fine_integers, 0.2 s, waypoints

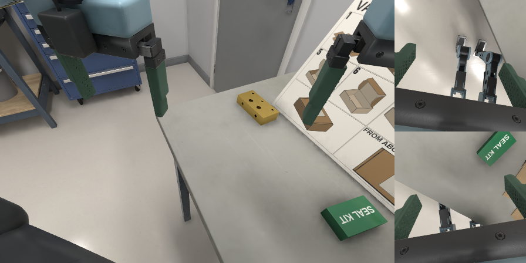R 419 -106 220, 0 0 -100, 0 -100 0, 110. L 385 196 208, 0 0 -100, 0 -100 0, 110. Base. Head 19 47. Camera 214 26 370, 65 22 -73, 32 -95 0
41858,-10646,22034,-31411,22,-9,11000,38478,19590,20846,31407,-3,-13,11000,0,0,0,3308,8202

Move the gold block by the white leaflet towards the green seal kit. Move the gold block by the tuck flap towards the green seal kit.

41454,-15659,20434,-31417,19,-4,8000,42316,17029,19146,31109,1764,121,8000,-37,-23,-4,3292,8200
